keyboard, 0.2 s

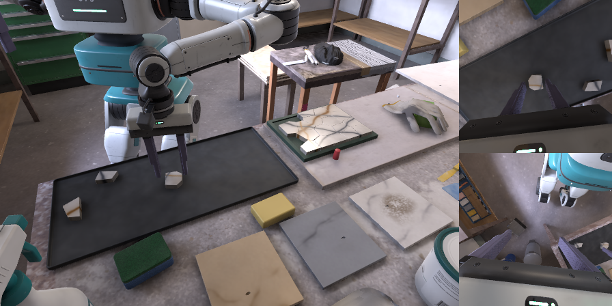R -599 217 687, 0 100 0, 98 0 -21, 128. L -150 458 492, 0 100 0, -99 0 -13, 52. Camera 508, -1 64 77, 100 2 0

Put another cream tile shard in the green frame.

L> f9
